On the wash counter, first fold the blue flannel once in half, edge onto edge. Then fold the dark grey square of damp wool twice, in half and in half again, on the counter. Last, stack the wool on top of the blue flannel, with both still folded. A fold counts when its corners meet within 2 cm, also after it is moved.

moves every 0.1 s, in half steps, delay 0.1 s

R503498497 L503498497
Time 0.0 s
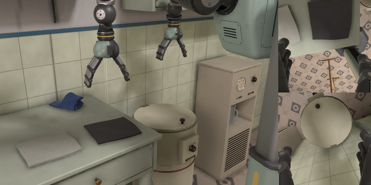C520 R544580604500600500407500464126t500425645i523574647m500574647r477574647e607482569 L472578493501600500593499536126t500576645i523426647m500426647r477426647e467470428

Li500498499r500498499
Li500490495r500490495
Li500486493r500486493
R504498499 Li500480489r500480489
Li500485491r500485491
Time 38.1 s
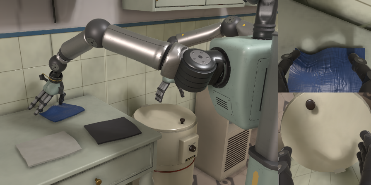C520 R544638604500600500407500464126t500425645i523574647m500574647r477574647e607539569 L396632556473594520559499581095t500557645i523398630m500444647r477398630e466535488

L503506497i500498498m500500499r500499499
L502506499
L502506499
L503508497
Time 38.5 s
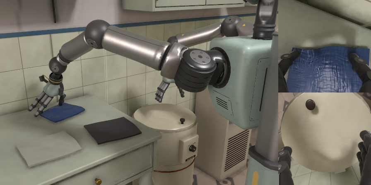C520 R544638603500600500407500464126t500425645i523574647m500574647r477574647e607539569 L396634556473594521559499581094t500557645i523399631m500444646r477399630e466536489

L503510497m500501500
L502498499m500501501
hold
hold
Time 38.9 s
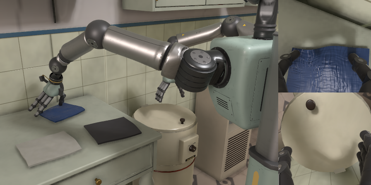C520 R544638604500600500407500464126t500425645i523574647m500574647r477574647e607540569 L395634556473594521559499581094t500557645i523399631m500444646r477399630e466537489

hold
hold
hold
Lm500501500
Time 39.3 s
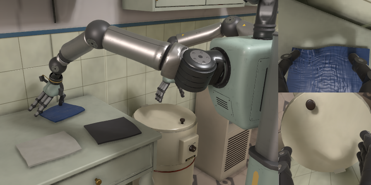C520 R544638603500600500407500464126t500425645i523574647m500574647r477574647e607539569 L396634556473594520559499581094t500557645i523399631m500444647r477399630e466536489

hold
L503502497t500501500m500502500
hold
hold
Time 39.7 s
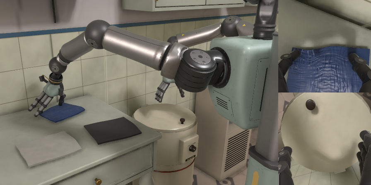C520 R544638603500600500407500464126t500425645i523574647m500574647r477574647e607539569 L395634556472594521559500581094t500557645i523399631m500445646r477399630e466536489

Lt500504500m500498501
L504502499t500508500m500494501
Lt500513499m500489500
Lt500515499m500485499
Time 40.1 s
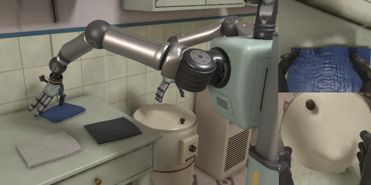C520 R544638604500600500407500464126t500425645i523574647m500574647r477574647e607539569 L396634556472594521559500581105t500563645i523399631m500440647r477399630e466536489

L502504496t500515498m500482498
Lt500510499m500483497
L503502495500498500500t500505500m500485496
Lt500501501
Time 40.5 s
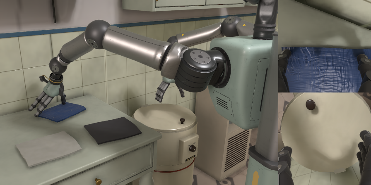C520 R544638604500600500407500464126t500425645i523574647m500574647r477574647e607539569 L396634556472594520558500581126t500576644i523399631m500421645r477399630e466537489

L503502497t500498502
Lt500496502m500504502
Lm500508503
L503504497t500496502m500509503
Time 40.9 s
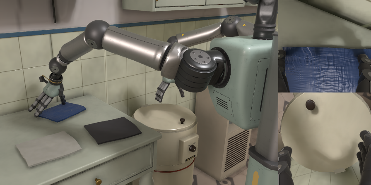C520 R544638603500600500407500464126t500425645i523574647m500574647r477574647e607539569 L396634556473594521558499581126t500576645i523399631m500420645r477399630e466537489

Lm500508502
Lm500507502
hold
Lm500505502
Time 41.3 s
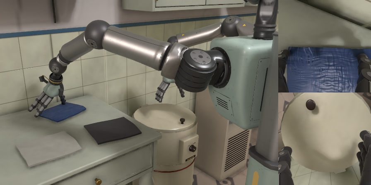C520 R544638603500600500407500464126t500425645i523574647m500574647r477574647e607539569 L396634556473594521558499581126t500575645i523399630m500425646r477399630e466537489

hold
L512498495497502500500t500496500i500499499m500506501
L538484489496504498500t500498501m500505502
L561478482495504497500t500494502i500501500m500512504r500501500
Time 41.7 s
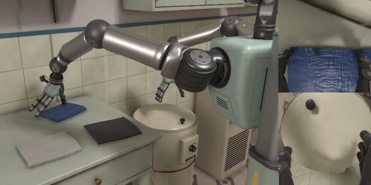C520 R544638604500600499407500464126t500425645i523574647m500574647r477574647e607540569 L399633555474594520559499580126t500573646i523399631m500429647r477399630e466534487

L571490478493504495500t500488503i500503503m500520504r500504503
L562504480495504494500t500486504i500506505m500522504r500506505
L532506488t500505498i500499499m500492497r500498499
Lt500506497i500494495m500485496r500492493
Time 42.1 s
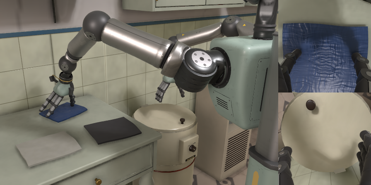C520 R544638603500600500407500464126t500425645i523574647m500574647r477574647e607539569 L410632552477596518561500579099t500563649i523404635m500447651r477406636e466529482

Lt500504498i500494495m500494498r500493494
L503498500t500495501i500498498m500509501r500500499
Lt500493501i500505504m500514501r500506505
L503496497t500495500i500507506m500509500
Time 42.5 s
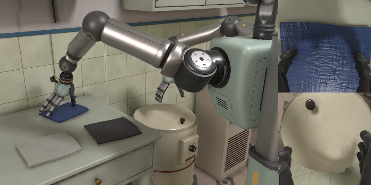C520 R544638603500600499407500464126t500425645i523574647m500574647r477574647e607539569 L410633552477596518561500579105t500566647i523401633m500443649r477402633e466528482

Lt500498499i500506505m500502499r500506505
L502500499m500498499r500506504
L502504499t500500499i500501500m500497499r500502501
L502506499t500499499i500497498m500498499
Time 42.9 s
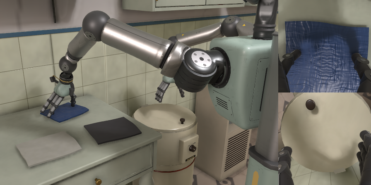C520 R544638604500600500407500464126t500425645i523574647m500574647r477574647e607539569 L410633552477596518561500579101t500564647i523407637m500445648r477409638e466529482

L503508497t500498499i500496496m500499499
L503512497i500494495r500497498
L503514497500500500500t500498499i500494495r500496497
L502498499i500494495m500501500r500496497
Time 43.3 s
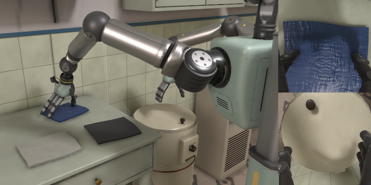C520 R544638603500600500407500464126t500425645i523574647m500574647r477574647e607539569 L411634552477595519562499579101t500562645i523406637m500443647r477406636e466529482

L500498497t500498500i500494495m500502500r500496497
L500500497
Lt500498500i500495496m500502500r500498498
hold
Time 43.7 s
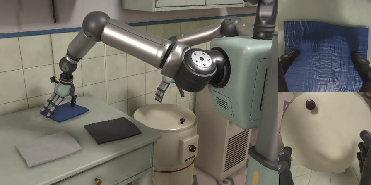C520 R544638604500600499407500464126t500425645i523574647m500574647r477574647e607540569 L410633552477596518562500579100t500562645i523403634m500444646r477402633e466529482

Lr500499499
L502500496t500498500
L502502496
Li500499499m500502500r500499500
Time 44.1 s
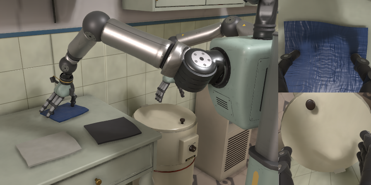C520 R544638604500600500407500464126t500425645i523574647m500574647r477574647e607539569 L410633552477596518562500579099t500561645i523400631m500445646r477401632e466529482

L503504497
hold
Lt500498501
Lm500503501r500499499
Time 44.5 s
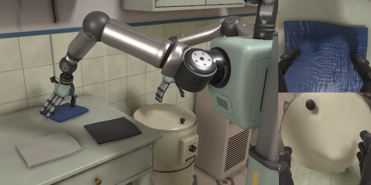C520 R544638603500600500407500464126t500425645i523574647m500574647r477574647e607539569 L410634552477596519562500579099t500561645i523401632m500444646r477400632e466529482

hold
hold
Lt500494501m500508501r500501500
L502504496t500489501i500501500m500516501r500504503
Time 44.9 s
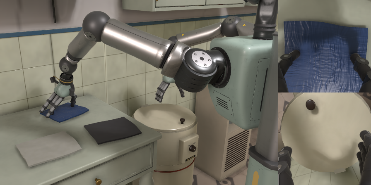C520 R544638603500600500407500464126t500425645i523574647m500574647r477574647e607539569 L410633552477596519562499579098t500561645i523401632m500444646r477399631e466529482

L502506496t500484501i500504503m500523500r500506505
Lt500484500i500506504m500523499r500506505
L503506497t500485500i500504503m500520499r500506505
Lt500484499i500502502m500516498r500507505
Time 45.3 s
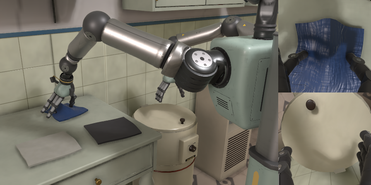C520 R544638603500600500407500464126t500425645i523574647m500574647r477574647e607540569 L410633552477596519562499579066t500549645i523410639m500465646r477406636e466529482

Lt500484498i500501500m500514497r500507504
Lt500484498m500512497r500506504
Lt500486498i500502501m500507499r500506503
Lt500490500i500506503m500502501r500506503
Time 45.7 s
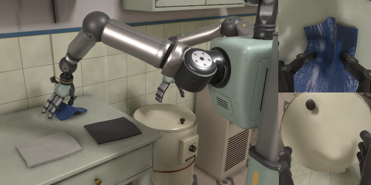C520 R544638604500600499407500464126t500425645i523574647m500574647r477574647e607540569 L410634552478596519562499579039t500536644i523412640m500479643r477414641e466529482

Lr500503502
Li500503501m500499502r500501500
Li500498499m500498501r500497498
Li500494496m500499501r500494496
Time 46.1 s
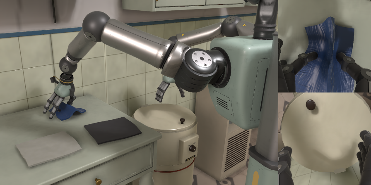C520 R544638604500600500407500464126t500425645i523574647m500574647r477574647e607539569 L411634552478596519562499579035t500532644i523417642m500479645r477417643e466529482

L498504494491500489500t500493499m500504499
L498502494482500479500t500490498i500501500m500508498r500501500
L502502499486500483500i500505503m500508498r500506503
L504502499493500492500t500492499m500507499
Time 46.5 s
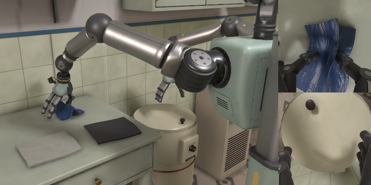C520 R544638603500600500407500464126t500425645i523574647m500574647r477574647e607540569 L410634552487598512562498579026t500527644i523413640m500484644r477413640e467531487

L503502495t500493499i500505503m500506499r500505503
Lt500493499i500505503m500505499r500505503
Lt500494499i500505502m500504499
Lt500494500m500504500
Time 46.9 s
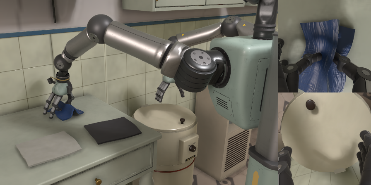C520 R544638603500600500407500464126t500425645i523574647m500574647r477574647e607539569 L410634552489599511562498579013t500521643i523420644m500490643r477420644e468532490

Lt500495500i500502501r500502501
Lt500495500m500504500
Lt500494499m500505499
Lt500494499m500506498
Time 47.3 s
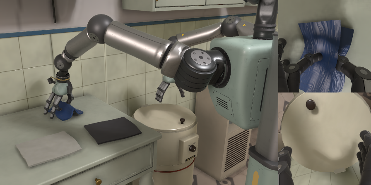C520 R544638604500600500407500464126t500425645i523574647m500574647r477574647e607539569 L410634552489599511562498579010t500519643i523422645m500491644r477422645e468532490

Lt500493499
Lm500506498
hold
L497488484501500504500m500507498
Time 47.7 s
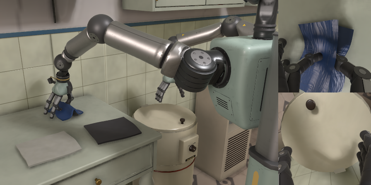C520 R544638604500600500407500464126t500425645i523574647m500574647r477574647e607539569 L410634552489599511562498579009t500517644i523422645m500491644r477422645e468532490

L489470469504502510500t500493498
L484458461505504515500m500507497
L485454455503502516500t500494498m500508497
L482454449502502517500
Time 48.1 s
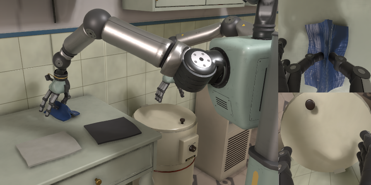C520 R544638603500600500407500464126t500425645i523574647m500574647r477574647e607539569 L407627545480597514563502578006t500515644i523422645m500492644r477422645e467525479

L480456446502502517500
L482466455502502517500
L490476467500502518500
L507486496495498515500
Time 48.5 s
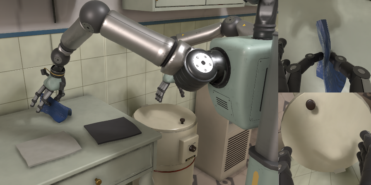C520 R544638603500600500407500464126t500425645i523574647m500574647r477574647e607539569 L403620536469594516564508577006t500515644i523422645m500492644r477422645e467520470

L527494525489494515500
L541500544488494513500t500494498
L548506549489496509500e515508563
L545512543497498503500e499524538
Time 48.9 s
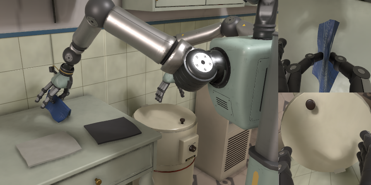C520 R544638604500600499407500464126t500425645i523574647m500574647r477574647e607540569 L409620543459591507559521578006t500515644i523422645m500492645r477422645e471517479

L537520534505502496500
L532528531511506491500
L532534531514508488500
L529536528517508486500
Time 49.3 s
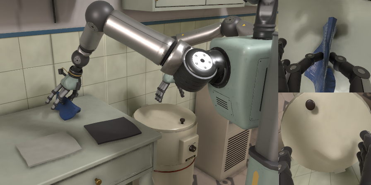C520 R544638603500600500407500464126t500425645i523574647m500574647r477574647e607539569 L416626551464592514563513577005t500515644i523422645m500492644r477422645e469522480

L525538523520510483500
L515524514514508488500
L507506505506502495500
hold
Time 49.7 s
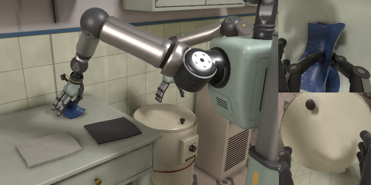C520 R544638603500600500407500464126t500425645i523574647m500574647r477574647e607539569 L420632555473593524567501574005t500516644i523422645m500493644r477422645e466526476

hold
hold
hold
L502498496
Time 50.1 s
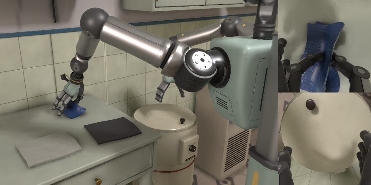C520 R544638604500600499407500464126t500425645i523574647m500574647r477574647e607539569 L420632555473593524567500575005t500516644i523422645m500493644r477422645e466526476

L502498496
L502498496
hold
hold
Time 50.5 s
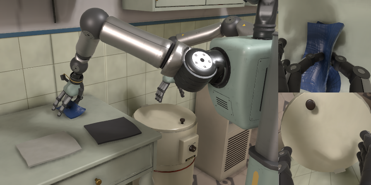C520 R544638604500600499407500464126t500425645i523574647m500574647r477574647e607539569 L420632554473593524567500575005t500516644i523422645m500493644r477422645e465526476

L498466491
L494434484
L490428477
L488438468497500497500m500508497
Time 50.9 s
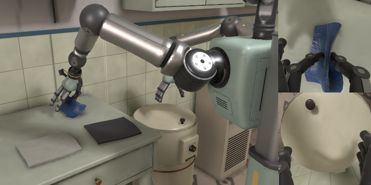C520 R544638603500600499407500464126t500425645i523574647m500574647r477574647e607539569 L418622551473593524567500575006t500516644i523422645m500492644r477422645e466521471

L484446461495500494500t500493498
L481452453493500492500
L480462443492500491500
L479468439491500492500
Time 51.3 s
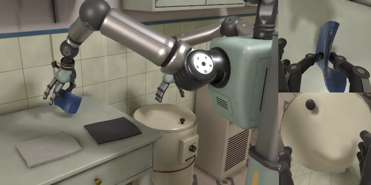C520 R544638604500600499407500464126t500425645i523574647m500574647r477574647e607539569 L414613543477595521567500574005t500515644i523422645m500492645r477422645e467518466

L487480461493500495500
L498490486
Lm500509496
hold
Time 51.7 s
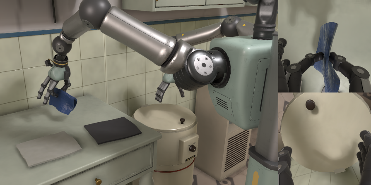C520 R544638603500600500407500464126t500425645i523574647m500574647r477574647e607539569 L412610536480597517567500574005t500515644i523422645m500492645r477422645e468516463

hold
hold
hold
hold
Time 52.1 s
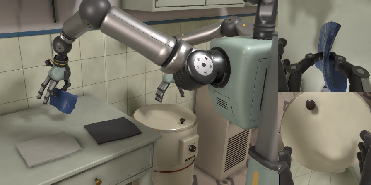C520 R544638603500600500407500464126t500425645i523574647m500574647r477574647e607539569 L412610536480597517567500574005t500515644i523422645m500492645r477422645e468516464

hold
hold
hold
hold
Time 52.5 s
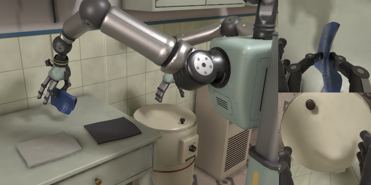C520 R544638604500600500407500464126t500425645i523574647m500574647r477574647e607539569 L412610537480597517567500574005t500515644i523422645m500492645r477422645e468516464

hold
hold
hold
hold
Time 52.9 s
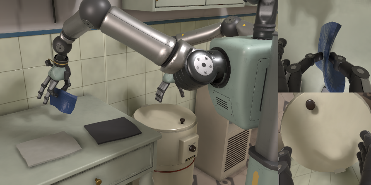C520 R544638604500600500407500464126t500425645i523574647m500574647r477574647e607539569 L412610537480597517567500574005t500515644i523422645m500492645r477422645e468516464

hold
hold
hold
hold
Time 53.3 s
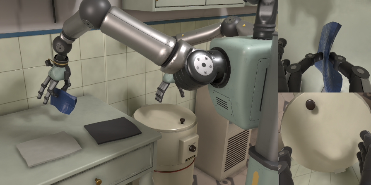C520 R544638604500600500407500464126t500425645i523574647m500574647r477574647e607539569 L412610537480597517567500574005t500515644i523422645m500492645r477422645e468516464

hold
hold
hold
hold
